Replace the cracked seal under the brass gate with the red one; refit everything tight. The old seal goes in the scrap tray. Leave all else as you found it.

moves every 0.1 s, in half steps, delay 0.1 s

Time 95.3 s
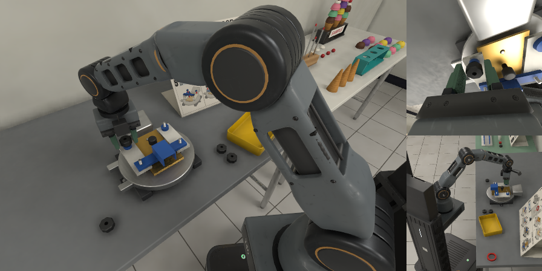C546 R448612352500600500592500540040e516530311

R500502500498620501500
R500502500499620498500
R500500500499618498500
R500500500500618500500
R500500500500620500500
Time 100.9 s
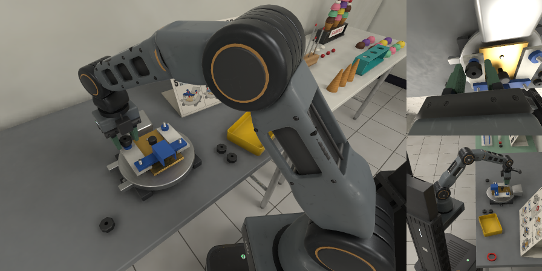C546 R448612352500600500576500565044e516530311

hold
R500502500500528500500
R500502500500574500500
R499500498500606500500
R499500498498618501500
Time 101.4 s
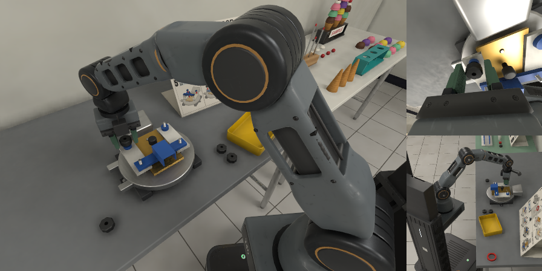C546 R448612352500600500590500544040e516530311

R500500500498620501500
R501502502500620500500
R500502500499620498500
R499500498500618500500
R500500500500618500500
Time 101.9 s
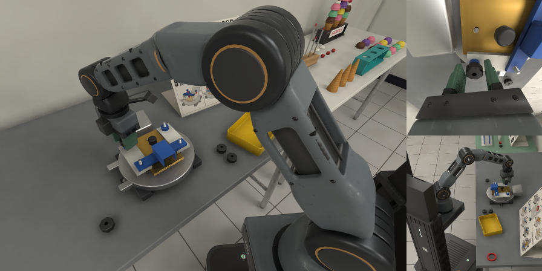C546 R448612352501600500579499439040e516530311

R500500500498620501500
R500500500498620501500
R500500500500620500500
R500500500500620500500
R500502500500620500500
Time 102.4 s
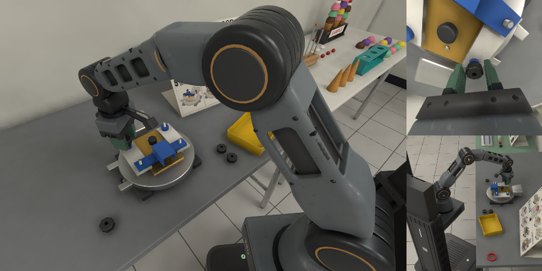C546 R448612352500600500469500405040e516530311

R500500500500618500500
R500500500500618500500
R500500500498620501500
R500502500498620501500
R500500500500620500500
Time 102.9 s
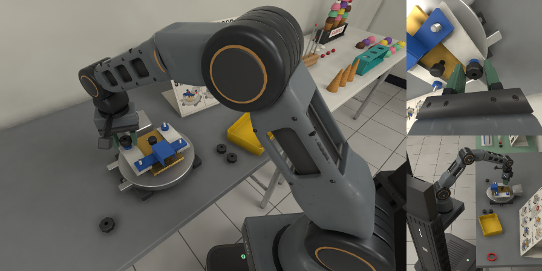C546 R448613352501600499401500486040e516530312

R500500500500620500500
R500500500500608500500
R500500500500586500500
R500500500500556500461
R500500500500524500500
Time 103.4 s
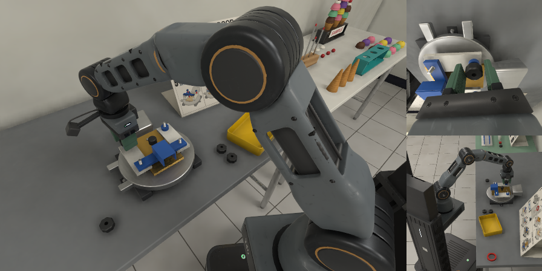C546 R448613352501600500431501572040e516530312

hold
hold
hold
hold
hold
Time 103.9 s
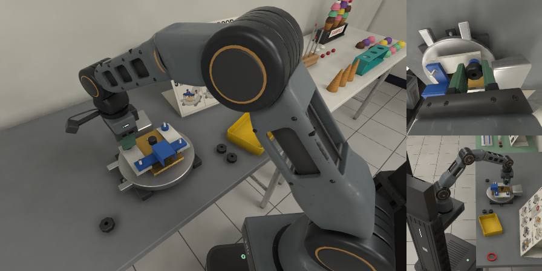C546 R448613352501600499435501576031e516530312

hold
R500498500501474502500
R500498500501426502500
R500496500500394500500
R500496500500384500500
R500494500501382502500
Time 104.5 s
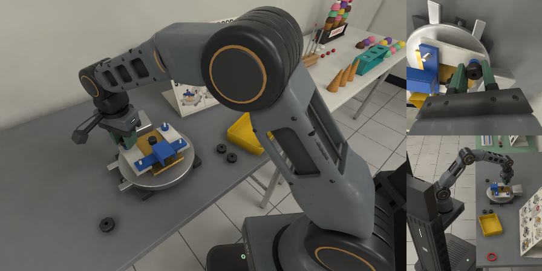C546 R448613352501600499404501529031e516530312

R500494500501382502500
R500494500500382500500
R500492500501382502500
R500492500501382502500
R500494500500382500500
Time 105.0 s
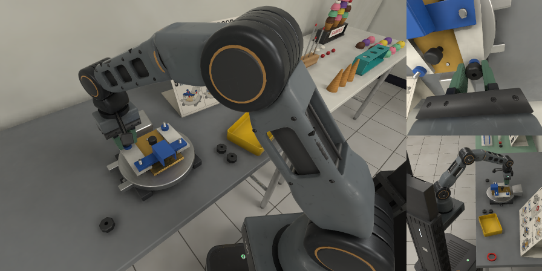C546 R448613352501600499432500427031e516530312

R500494500501382502500
R500494500501382502500
R500494500500382500500
R500494500500382500500
R500494500501382502500
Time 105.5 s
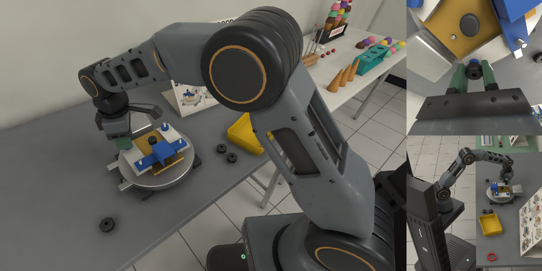C546 R448613352501600499534499406031e516530312

R501494502501382502500
R501494502500382500500
R501494502502380499500
R501494502503382501500
R501494502501382502500
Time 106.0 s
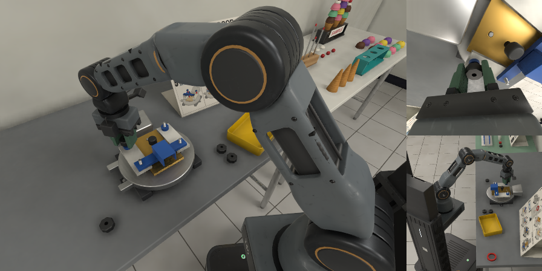C546 R448613352501600499599499488031e516530311

R501494502500382500500
R501494502501382502500
R500494500501408502500
R500500500502454499500
hold
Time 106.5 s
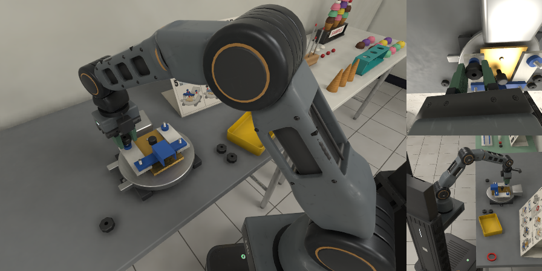C546 R448612352500600500567500574031e516530311

hold
R500476500
R499452498500508500500
R497446484500546500500
R492462467498584501500
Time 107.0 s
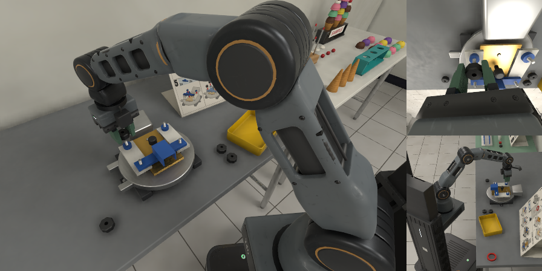C546 R448605351500600500570500571031e517528310

R487486452498604501500
R485508444498608501500
R484524442500608500500
R485528444500608500500
R486530448498608501500
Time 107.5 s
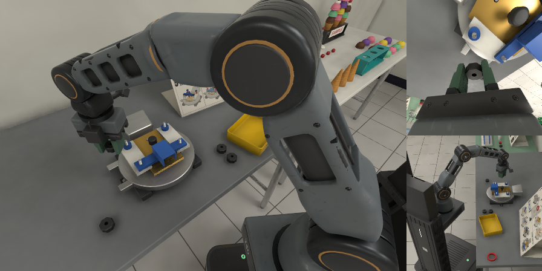C546 R445605338500600500598500482031e518526305

R487534450498608501500
R487538450498608501500
R487540450498610501500
R488540454498608501500
R488542454500608500500
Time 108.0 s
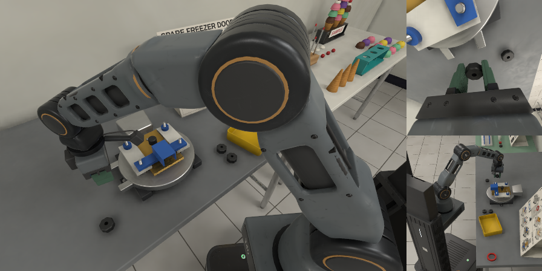C546 R441615324500600500537500407031e514527300

R488542455500608500500
R489546457498608501500
R489548464498608501500
R491550469498602501500
R494544481500574500500
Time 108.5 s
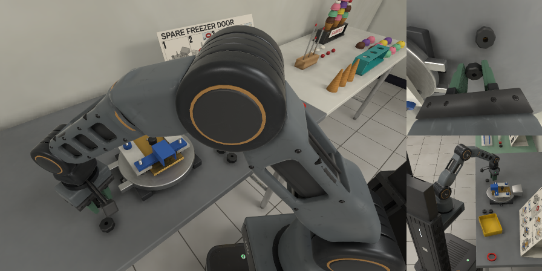C546 R438628313501600500442500419031e509531297

R500536492500540500500
R499520498500516500500
hold
hold
R500500500498500501515
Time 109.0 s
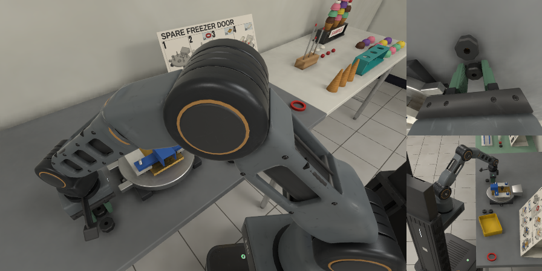C546 R438634311501600500422501438031e505534297

R501498502498500501510
hold
hold
hold
R500496500
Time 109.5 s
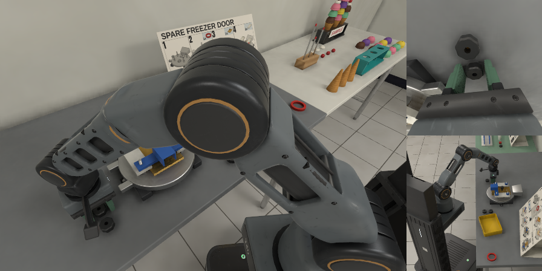C546 R438633311500600499422500438041e505534297

R500474500
R501450502
R505430517
R510422539502500499494
R516428560
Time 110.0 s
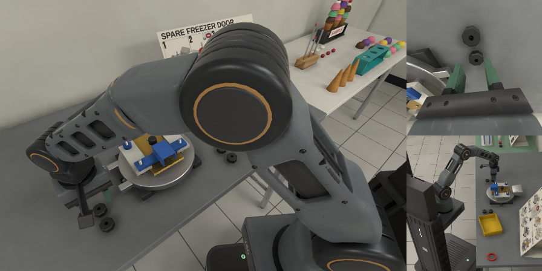C546 R438622314500600499422500438041e509530297

R522440577500500500500
R523456587
R525466593
R525480595
R525494593
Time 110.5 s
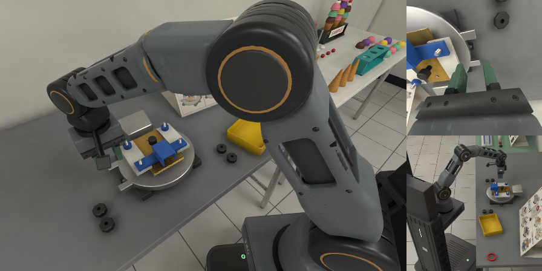C546 R444608336500600499422500438035e516526303

R520518580
R516538558
R508544531
R504536511
R500522500
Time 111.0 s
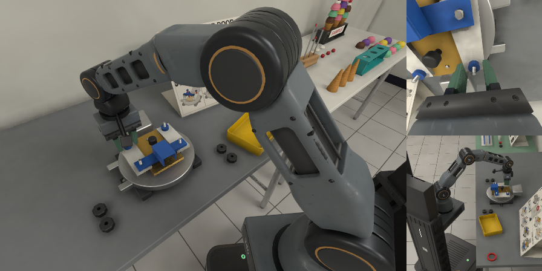C546 R448615352500600499422500438035e515530312

hold
hold
R500500500500500500466
hold
hold
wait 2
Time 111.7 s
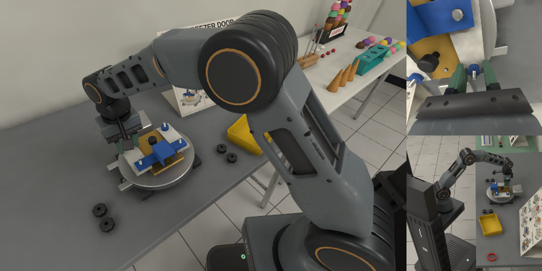C546 R448617352500600500422500438033e515531312

hold
hold
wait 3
R500478500
R500456500
R501442497
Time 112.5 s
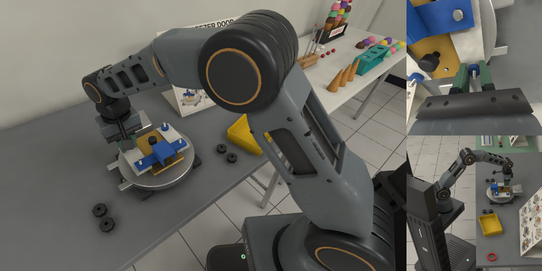C546 R448616352500600499422500438023e515531312

R505442494
R519450473
R537464449
R550482430
R557500422
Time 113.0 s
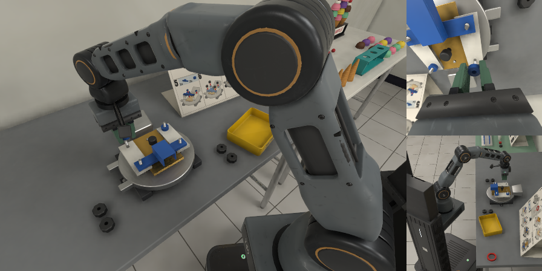C546 R452602346500600500422500438023e522524306

R560516417
R559528419
R555544422
R551556428
R544570438
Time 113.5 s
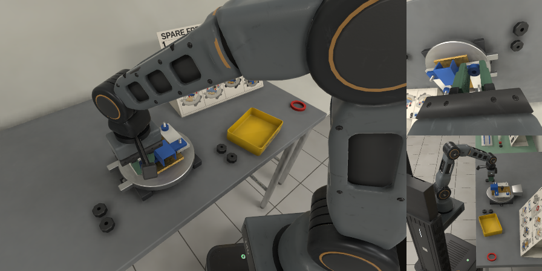C546 R468607325500600500422500438023e536515295

R535580451
R522590470
R512588484
R505568494
R500542500
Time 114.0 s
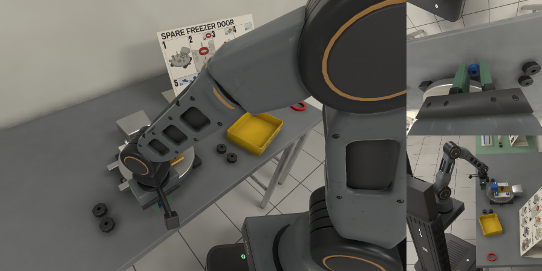C546 R476629314501600500422500438023e531516295

R500522500
hold
hold
R500502500500500500515
R500498500500500500511
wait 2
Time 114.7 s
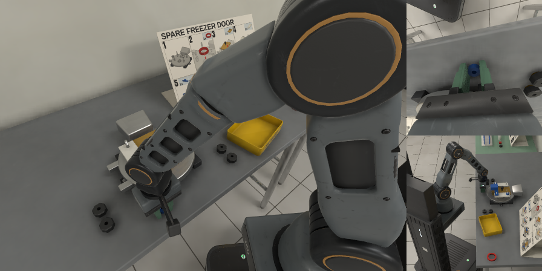C546 R476634313500600500422500438023e527518296

hold
R500494500500500500518
R500472500
R501446502
R500422508
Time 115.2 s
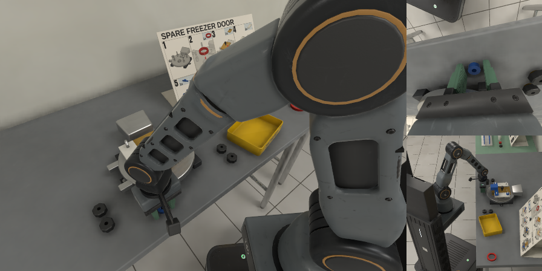C546 R476632313500600500422500438040e529517295

R500404519
R499402536
R499412552
R498432574
R496456589
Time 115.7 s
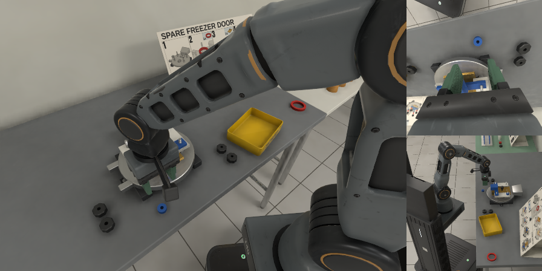C546 R476608321500600500422500438052e542512292

R494488596
R496516589
R497536557
R498546526
R498544507
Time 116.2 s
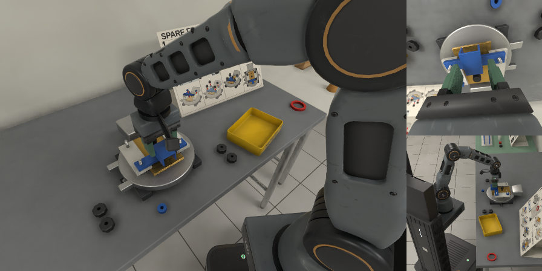C546 R475606342500600499422500438052e537515301

R501536502
R500522500
hold
hold
R500500500500500500460
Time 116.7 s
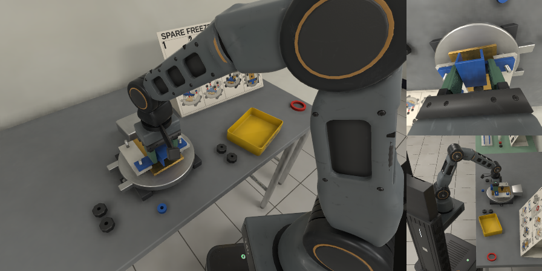C546 R475614343500600500422500438052e533517303

R500500500500500500460
R500500500500500500460
hold
R500500500500500500460
R500500500500500500490
R500500500500500500490
R500500500500500500490
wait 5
R500478500
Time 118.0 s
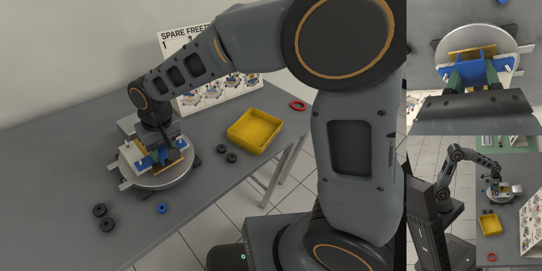C546 R475614343500600499422500438040e533517303

R500456500
R502444499
R505446503
R523454520
R545470536
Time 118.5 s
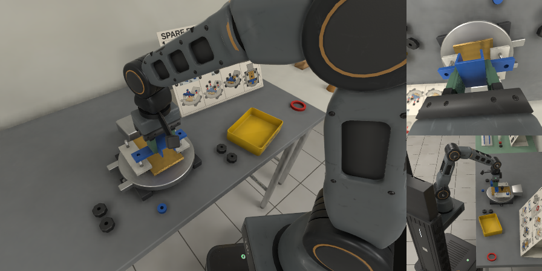C546 R475603344500600500422500438040e538515300

R565484553
R576490564
R582494569
R583498571
R582502569
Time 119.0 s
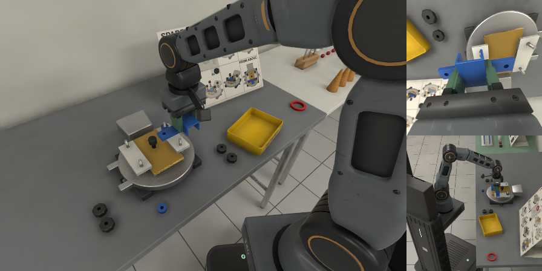C546 R490599356500600499422499438040e545513301

R582506569
R582506569
R583508571
R580512569501500497500
R582512569
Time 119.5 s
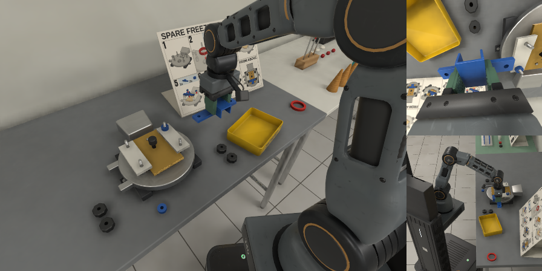C546 R512599375500600499422499438040e549514308

R582514569
R582516569502500499500
R580520569
R579522568
R579524568
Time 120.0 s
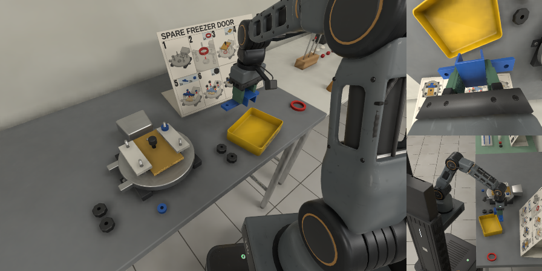C546 R536604395500600499422499438040e553519320

R580528569
R577532566
R576536564
R576544564
R571552562
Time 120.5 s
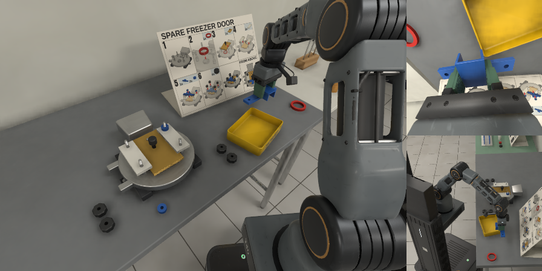C546 R557612413500600499422499438040e560529335

R558564551
R543572539
R524562522
R507544510
R501524502
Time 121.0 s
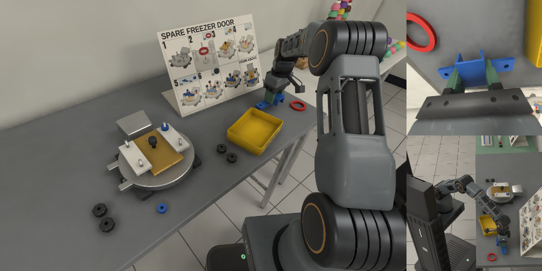C546 R572628425500600499422499438040e566543348

hold
hold
hold
R498498501500500500514
R498496501500500500512
hold
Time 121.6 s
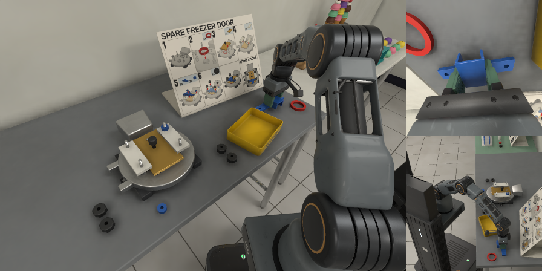C546 R572631425500600500422500438040e566544349

hold
hold
hold
hold
R500496500
R500476500
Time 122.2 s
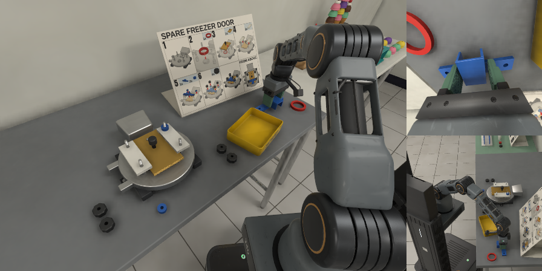C546 R571631425500600500422500438052e566544349

R497450497
R482432489
R464428480
R442438468
R424450458500500500483
